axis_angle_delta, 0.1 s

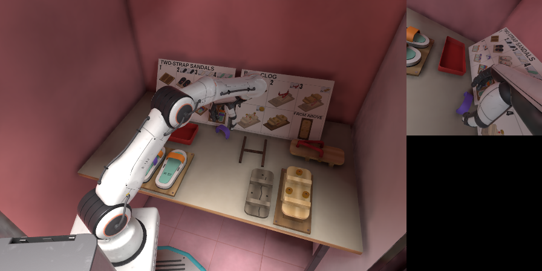R 614 -391 89, 0 1 -100, 74 67 0, 82, tips 21 15 177, 34 117 178, 9 118 178, -14 57 94, -31 55 84. Base. Camera -343 -293 902, 73 0 -68, -3 -100 -4

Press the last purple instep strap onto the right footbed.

position: 0.0 0.0 -0.5; rotation: -0.70 -0.71 0.04 0.2; thumb: 0.0 0.0 0.0; index: 0.0 0.0 0.0; middle: 0.0 0.0 0.0; ring: 0.0 0.0 -0.1; little: 0.0 0.0 0.0
base: 0.0 0.0 0.0
